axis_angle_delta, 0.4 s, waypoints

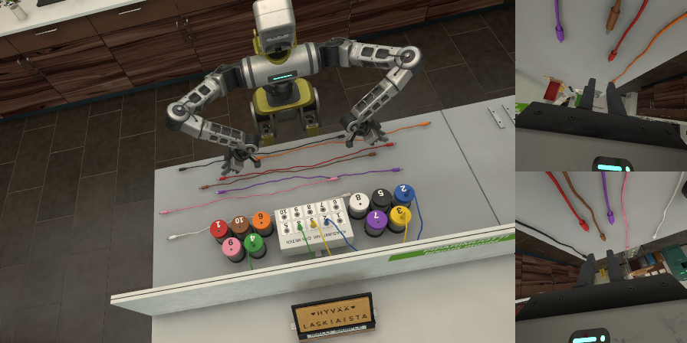R 346 -316 115, -1 -69 -72, 99 -12 10, 21. L 346 354 111, 0 70 -71, -100 -5 -5, 21. Base. Camera 1112 -72 1351, -50 -7 -86, 14 98 -17

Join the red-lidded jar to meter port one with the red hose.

right position: -2.9 -0.8 -7.4; rotation: -0.70 0.53 0.47 12.1
left position: -2.2 2.1 -7.0; rotation: 0.84 0.36 -0.41 8.7
